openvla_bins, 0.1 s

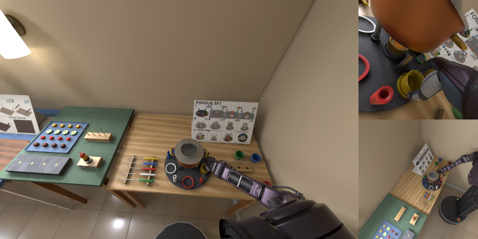R 161 286 789, 1 68 73, -21 -71 67, 50, tips 12 8 105, 20 71 105, 6 70 105, -8 35 50, -18 34 45. Base. Head -17 47. Camera 822, 0 -68 -73

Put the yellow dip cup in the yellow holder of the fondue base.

129 129 129 128 128 128 111 128 128 128 128 128 128 128 128 128 128 128 128 128 128 128 128 128 128 128 128
